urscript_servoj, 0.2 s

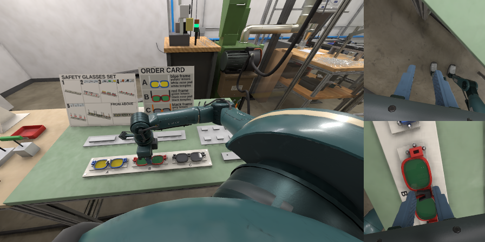R joints 60 38 -76 108 -114 91 11, 413 -130 37, 1 2 -100, 83 -56 0, 30. L joints 94 62 -100 100 -89 83 -147, 461 324 131, 0 0 -100, -9 -100 0, 32. Torso joints 469. Base. Head -40 42. Camera 94 -53 524, 57 -47 -67, -64 -77 0
servoj([1.0455, 0.6558, -1.3180, 1.8811, -1.9858, 1.5916, 0.1887]) # right
rq_move(186) # right
servoj([1.6422, 1.0807, -1.7417, 1.7485, -1.5557, 1.4532, -2.5658]) # left
rq_move(180) # left
set_torso([0.469])
set_base([0.000, 0.000, 0.0000])
set_head([-0.6907, 0.7336])

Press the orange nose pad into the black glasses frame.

servoj([1.0657, 0.6688, -1.3009, 1.9100, -1.9585, 1.6197, 0.1991]) # right
servoj([1.6422, 1.0811, -1.7417, 1.7493, -1.5559, 1.4530, -2.5653]) # left
set_base([0.000, 0.000, -0.0002])
